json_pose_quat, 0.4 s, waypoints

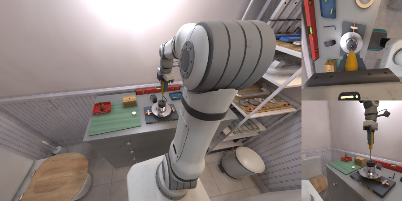R 472 -94 262, 0 0 -100, -99 -12 0, 27. Base. Camera 1 127 664, 68 -20 -70, -28 -96 0
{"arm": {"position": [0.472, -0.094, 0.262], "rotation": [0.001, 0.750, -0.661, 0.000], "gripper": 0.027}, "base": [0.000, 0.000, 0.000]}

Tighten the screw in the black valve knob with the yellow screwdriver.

{"arm": {"position": [0.471, -0.094, 0.259], "rotation": [0.001, 0.354, -0.935, 0.002], "gripper": 0.000}, "base": [0.000, 0.000, -0.001]}
